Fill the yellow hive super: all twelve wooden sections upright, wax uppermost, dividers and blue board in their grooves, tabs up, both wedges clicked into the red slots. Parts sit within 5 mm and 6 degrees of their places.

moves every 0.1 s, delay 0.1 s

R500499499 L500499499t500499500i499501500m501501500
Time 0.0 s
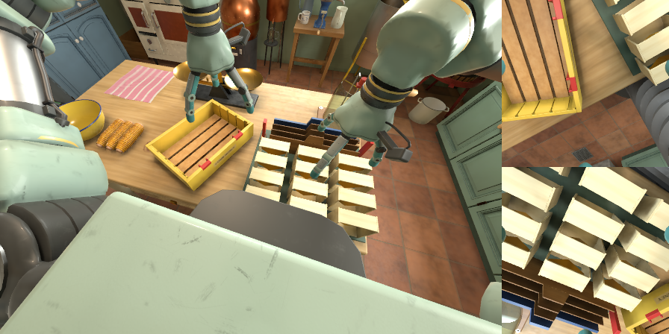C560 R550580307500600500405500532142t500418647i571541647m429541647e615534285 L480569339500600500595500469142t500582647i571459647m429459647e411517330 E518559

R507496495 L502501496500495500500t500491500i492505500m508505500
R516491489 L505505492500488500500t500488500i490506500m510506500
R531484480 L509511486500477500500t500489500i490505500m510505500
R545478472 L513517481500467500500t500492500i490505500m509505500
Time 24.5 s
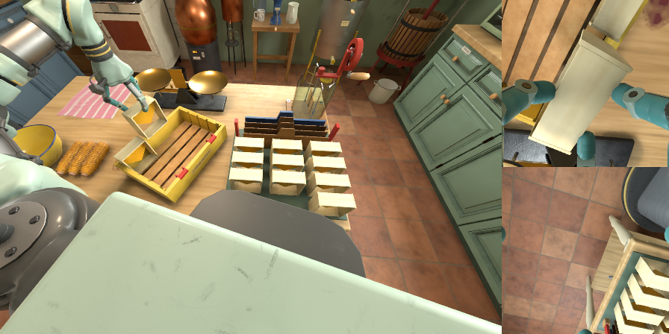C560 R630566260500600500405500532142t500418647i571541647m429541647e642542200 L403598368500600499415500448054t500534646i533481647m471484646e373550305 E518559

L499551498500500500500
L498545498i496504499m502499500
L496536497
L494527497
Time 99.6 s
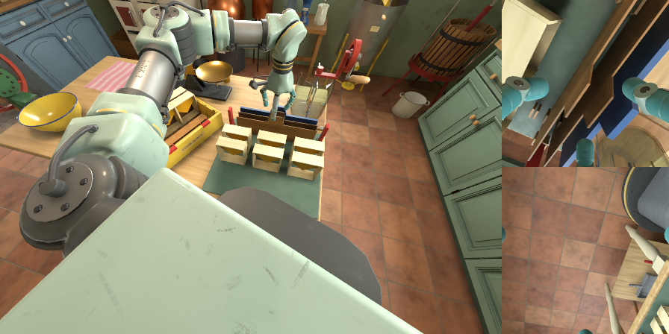C560 R632566227500600500416500554142t500418647i571541647m429541647e628542166 L525608377499600500428499569073t500545646i539478647m462478646e458542357 E532559

hold
hold
hold
hold
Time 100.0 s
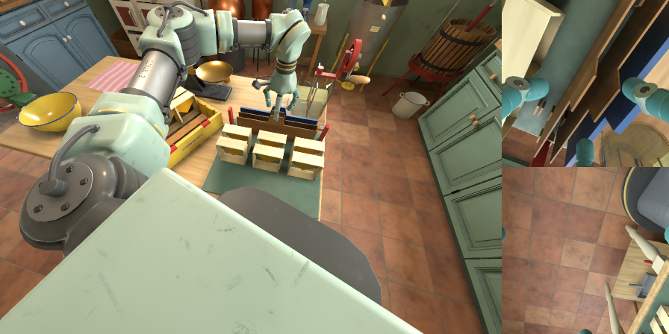C560 R632566227500600500416500554142t500418647i571541647m429541647e629542166 L526608377500600500428500570073t500545646i539478647m462478646e458542357 E532559

hold
L498499500
L497499500
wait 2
L498499500
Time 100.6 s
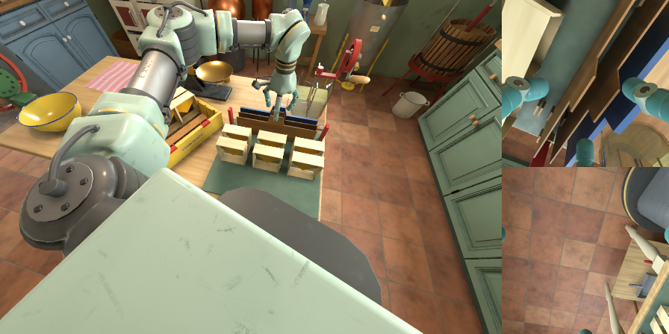C560 R632566227500600500416500554142t500418647i571541647m429541647e629542166 L525608377500600500428500570073t500545646i539478647m462478646e458542357 E532559

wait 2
L499501500t500492500i493504500m507504500
L499504500t500488500i489506500m510506500
L499506499t500488500i489506500m510506500
L499508499t500488500i489506500m510506500
L498509499t500488500i489506500m510506500
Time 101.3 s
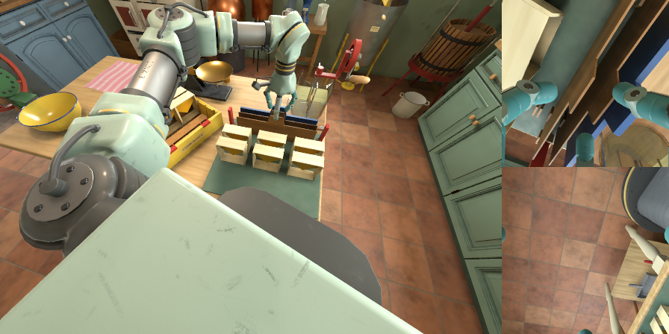C560 R632566227500600500416500554142t500418647i571541647m429541647e629542166 L525610377500600500428500570047t500531647i527484647m472484646e458543357 E532559

L498512499500501500500t500488500i489506500m510506500
L498516499t500498500i497502499m502501500
L498520500t500497499i496503498m504502499
L499516500t500499500i499501500m502501500
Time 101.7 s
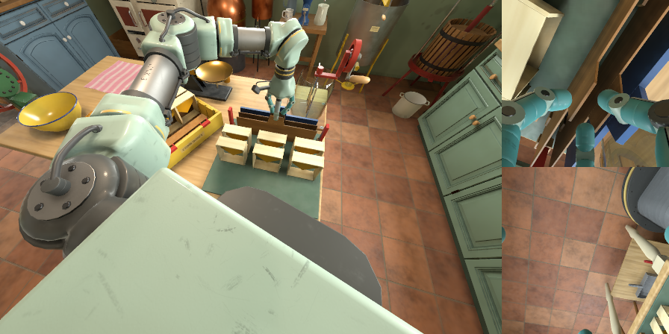C560 R632566227500600500416500554142t500418647i571541647m429541647e629542166 L525613377500600500429500570030t500522647i519489646m479488646e458546357 E532559

Lt500496499i496502499m504502499
hold
Lt500500501i499500500m500501500
Lt500499500i499501500m502501500
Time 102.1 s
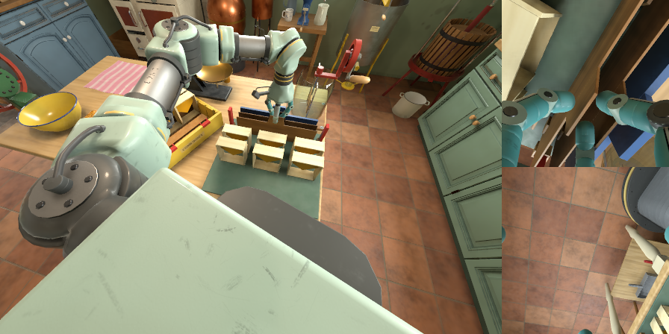C560 R632566227500600500416500554142t500418647i571541647m429541647e629542166 L525617377500600500429500570023t500519646i516491646m482490646e458548357 E532559

Lt500500501i501500501m501501501
Lt500497499i498501499m503501499
Lt500496501i497502501m503502501
Lt500496500m503502500
Lt500496501i497501501m503502501
Lt500495500i496502500m504502500
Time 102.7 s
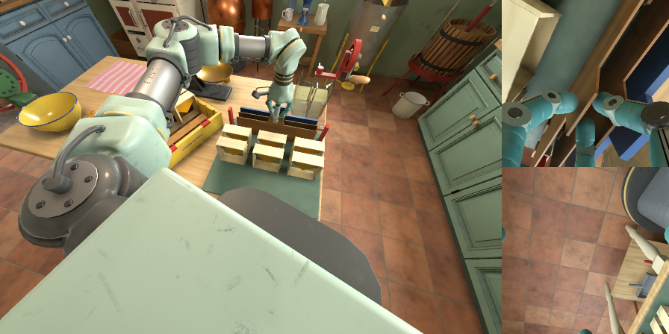C560 R632566227500600500416500554142t500418647i571541647m429541647e629542166 L525617377500600500429500570015t500515647i514492647m486492646e458548357 E532559

Lt500495500i495503500m504502500
Lt500494500i495503500m505503500
Lt500494500i495503500m504503500
Lt500500499i500500499m505503500
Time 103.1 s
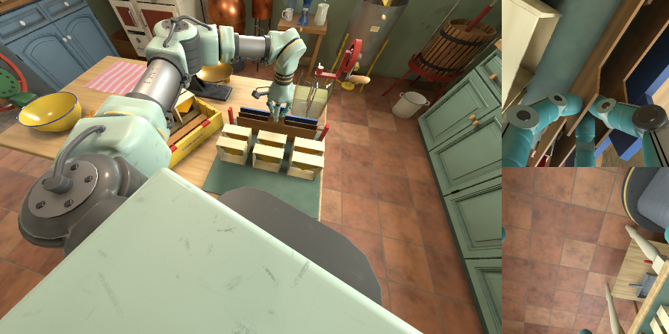C560 R632566227500600500416500554142t500418647i571541647m429541647e629542166 L525617377500600500429500570006t500509647i510494648m490494647e458548357 E532559

Lt500501499m505503500
Lt500494497i493504496m504502497
Lt500488495i485509492m511506492
Lt500483492i479512487m517509487
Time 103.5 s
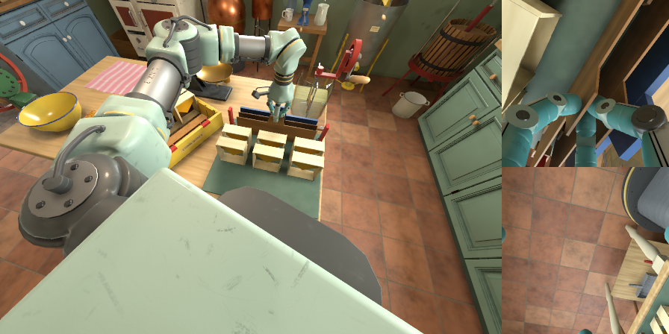C560 R632566227500600500416500554142t500418647i571541647m429541647e629542166 L525617377500600500429500570002t500508646i510494647m493497647e458548357 E532559

Lt500484491i478513486m518510487
L498497499
L498486499
L498472500i480514486
L497453500500499500500
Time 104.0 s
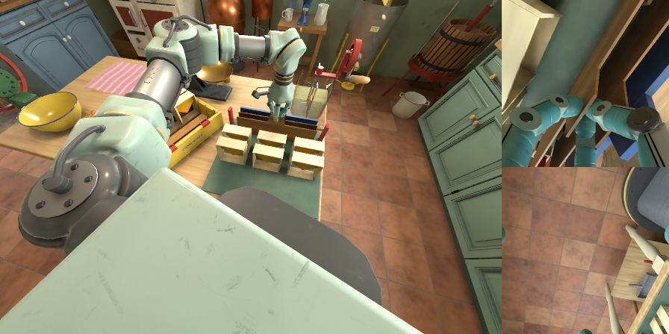C560 R632566227500600500416500554142t500418647i571541647m429541647e629542166 L525616377500600500429500570000t500506646i508494647m494497646e458546357 E532559

L493439500500498500500
L486431500500496500500
L476430500500493500500
L462436501500490500500
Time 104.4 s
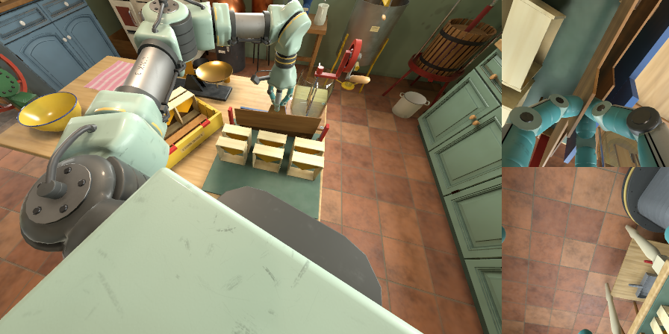C560 R632566227500600500416500554142t500418647i571541647m429541647e629542166 L523598377500600500427500569000t500506646i508494647m494497646e455535356 E532559

L449445502499486500500
L438458503499483500500
L430471503499480500500
L425482503499479500500
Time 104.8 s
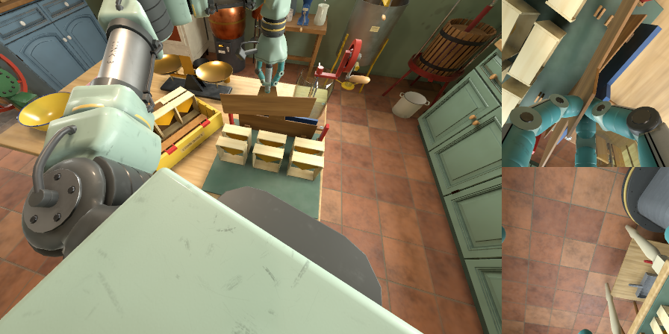C560 R632566227500600500416500554142t500418647i571541647m429541647e629542166 L509582378500600500418500558000t500506646i508494647m494497646e440528353 E532559

L423491503499478500500
L422495504499478500500
L422498504499478500500
L422498504499478500500
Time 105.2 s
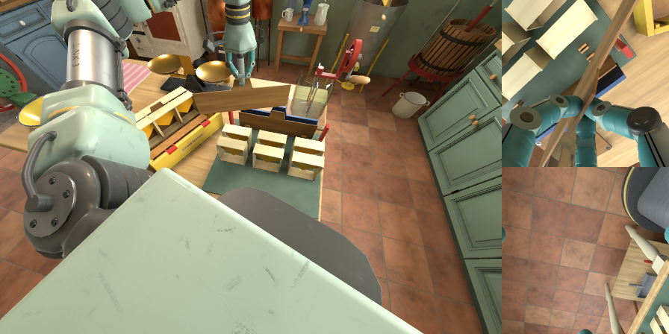C560 R632566227500600500416500554142t500418647i571541647m429541647e629542166 L487579380500600499407501538000t500506646i508494647m494497646e421529348 E532559

L422499503499478500500
L422499503499478500500
L422500503499478500500
L423499503499478500500
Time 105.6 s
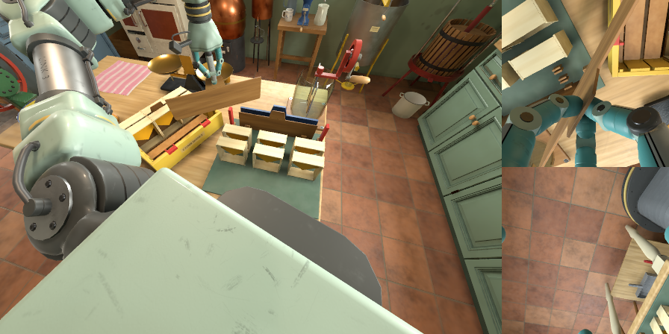C560 R633566228500600500416500554142t500418647i571541647m429541647e629542166 L463579381501600498401502516000t500506646i508494647m494497646e405533340 E532559

L423499503499478500500
L423499503499478500500
L422499503499478500500
L423501503499478501500
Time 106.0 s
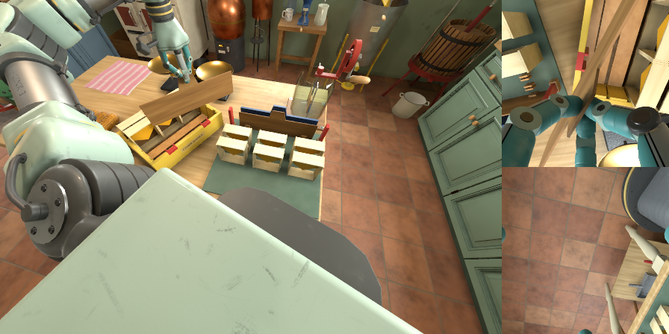C560 R633566228500600500416500554142t500418647i571541647m429541647e629542166 L440579383502600498400502493000t500506646i508494647m494497646e393538331 E532559

L425504503499479501500
L437510502500482501500
L451516502500486501500
L470519500
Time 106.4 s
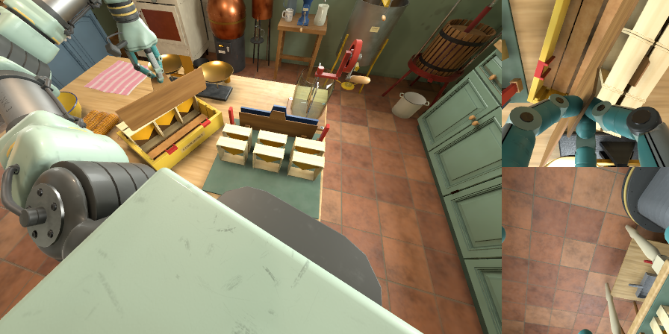C560 R633566228500600500416500554142t500418647i571541647m429541647e630542166 L419581384503600497404502472000t500506646i508494647m494497646e387543325 E532559

L484518500
L494512499
hold
hold
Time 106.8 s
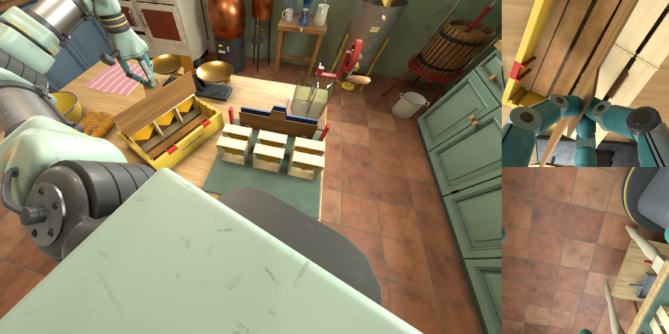C560 R633566228500600500416500554142t500418647i571541647m429541647e630542166 L413587384502600497406501467000t500506646i508494647m494497646e385545323 E532559

hold
L500499499
hold
hold
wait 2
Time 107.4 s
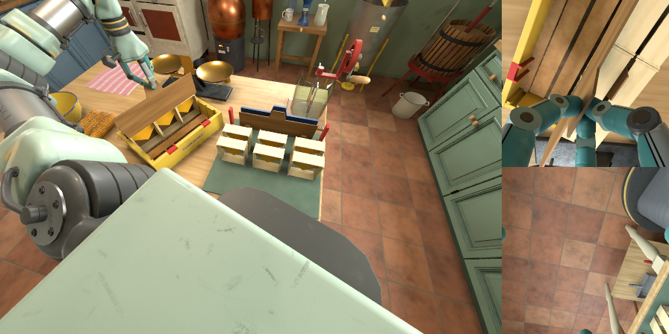C560 R633566228500600500416500554142t500418647i571541647m429541647e630542166 L413587384502600497406501467000t500506646i508494647m494497646e385545323 E532559

hold
L501498498
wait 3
L500498498
hold
hold
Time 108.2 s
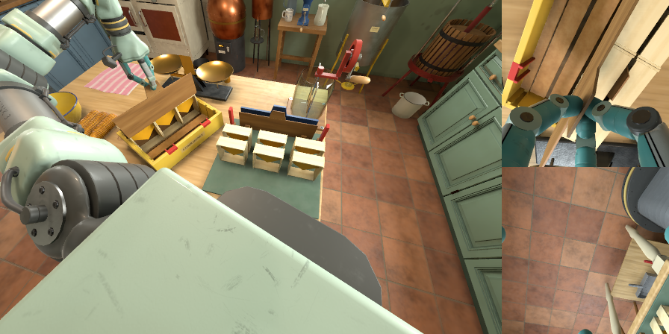C560 R633566228500600500416500554142t500418647i571541647m429541647e630542166 L414587384502600497406501467000t500506646i508494647m494497646e385545323 E532559

hold
L499506503496501501500
L498515508493503502500
L496522509493503502500
L495524508
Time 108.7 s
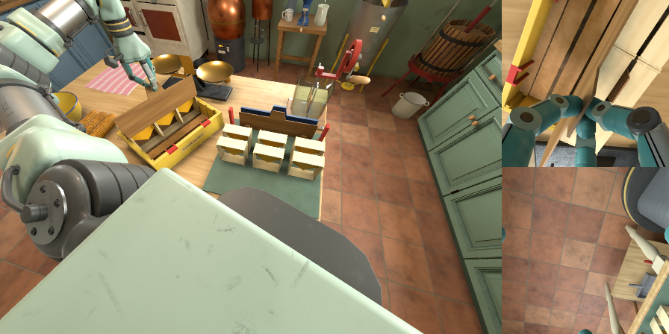C560 R633566228500600500416500554142t500418647i571541647m429541647e630542167 L413591386501600492405498469000t500506646i508494647m494497646e388544326 E532559

L496523504498501501500
L496520502
L497517500
L499514500
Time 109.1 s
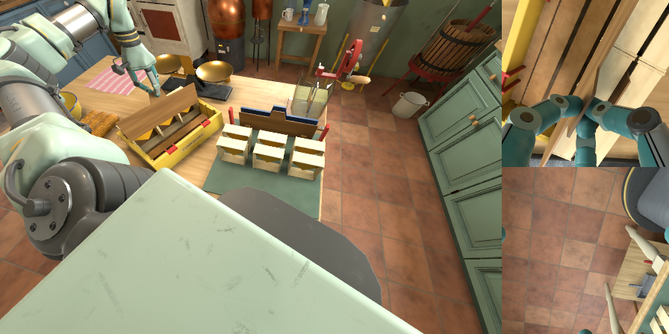C560 R633566228500600500416500554142t500418647i571541647m429541647e630542166 L412598387500600490405497470000t500506646i508494647m494497646e388544327 E532559

L501510501
L502507502
L500507500502500498500
L498508497504500497500
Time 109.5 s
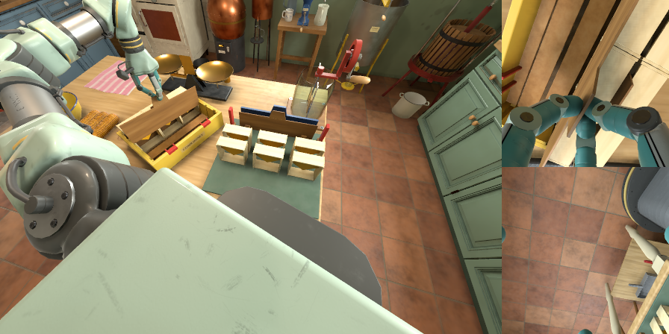C560 R633566228500600500416500554142t500418647i571541647m429541647e629542166 L412601388500600490405497470000t500506646i508494647m494497646e389545327 E532559

L496512493505500496500
L495516493505500497500
L496523494504500497500
L498528496
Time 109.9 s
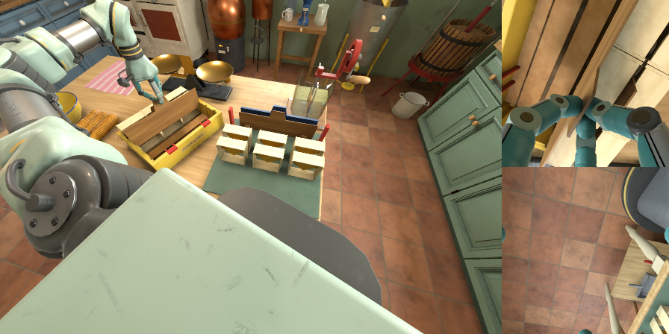C560 R633566228500600500416500554142t500418647i571541647m429541647e630542167 L411606387503600495405502470000t500506646i508494647m494497646e385547323 E532559

L499529497
L500526498
L499519498
L499513498
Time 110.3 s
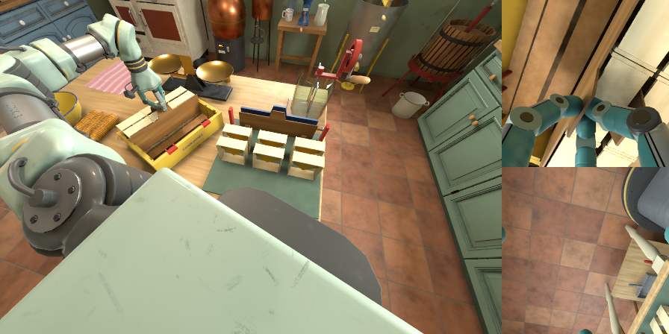C560 R633566228500600500416500554142t500418647i571541647m429541647e630542166 L411615386504600496405503470000t500506646i508494647m494497646e385549322 E532559

hold
R500499498
L500500499
hold
hold
